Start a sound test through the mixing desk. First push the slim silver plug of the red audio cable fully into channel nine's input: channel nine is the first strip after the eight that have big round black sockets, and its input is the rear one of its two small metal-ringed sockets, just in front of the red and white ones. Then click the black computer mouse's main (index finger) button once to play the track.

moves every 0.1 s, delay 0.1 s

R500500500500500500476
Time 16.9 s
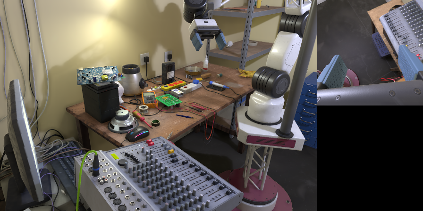C526 R548550481525563427408494462094e665464586

R499503500501500500500
R497508501502501499500
R494516502505502498500
R490524503509504498500
R486534504512505497500
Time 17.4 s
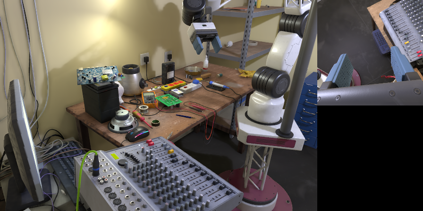C526 R545557482525568431406498465070e661464584

R483542506514506497500
R482547506516508497500
R481548506517508497500
R480548507517508498500
R480548507517509498500
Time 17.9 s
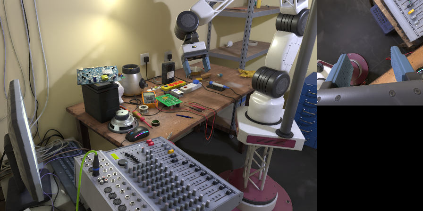C526 R535581486521584450403512480070e646465575

R481548507516510499500
R481548507516510500500
R480547507516510500500
R480547506516510500500
R480548506516510501500
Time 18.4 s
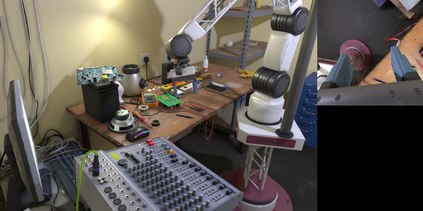C526 R525607489516595474401517502070e628469565

R480548507516510502500
R480547507516510503500
R481547507515511503500
R482545507514510504500
R483542506514509504500
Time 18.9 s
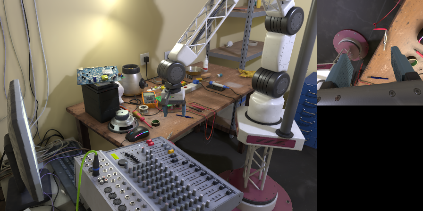C526 R515630493510599497403510523070e612475555

R485534505511508503500
R489526504508506503500
R493517503506504502500
R496510502
R498504501501501501500
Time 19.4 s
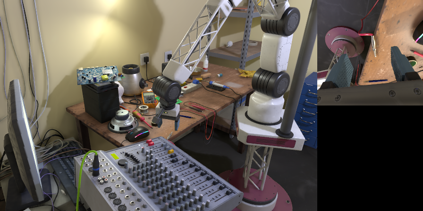C526 R509645495506599513406501535070e598483545

hold
R500500500
hold
R500500500500500500460
R500501500501500499460
R500502501503500499460
R501505504505501498500
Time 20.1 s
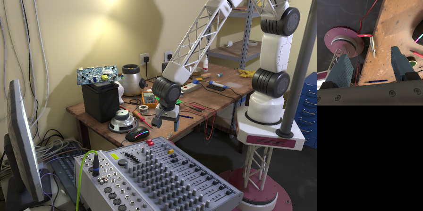C526 R508646495506599514407500536067e597483545

R502507506507501497467
R502511508510501496500
R502514510513501495500
R502515510514502494500
R503514510514502495500
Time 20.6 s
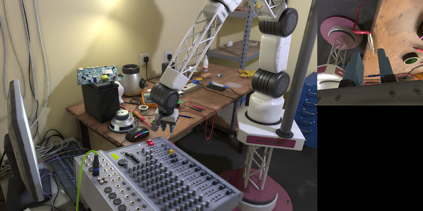C526 R509651499513594531407500538027e590488539

R503512508512501496500
R501510506509501497500
R500508504505501498500
R501509502
R501509501501500499500
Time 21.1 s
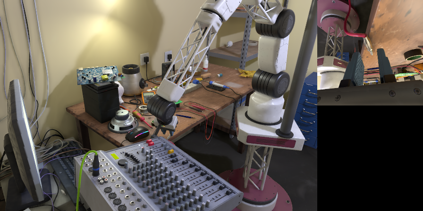C526 R510657503519587545408500540027e584493534

R500510500
R500509500
R500506500
R500503500
hold
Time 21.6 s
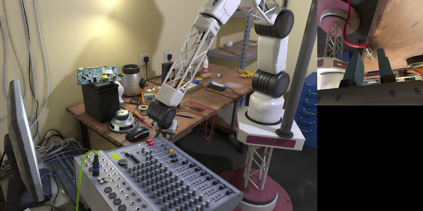C526 R510661503520587546408500540027e582495533

hold
R500500499
R499501498503499499500
R498501497506499498473
R498501497
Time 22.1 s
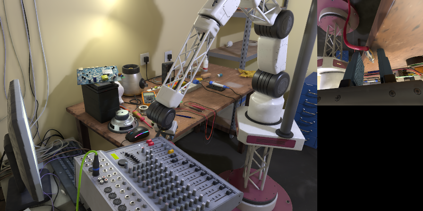C526 R510662502521584550408500539027e581497531

R499500499502500499500
hold
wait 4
R500500500
R500496500499500500500
R500489500498500501500
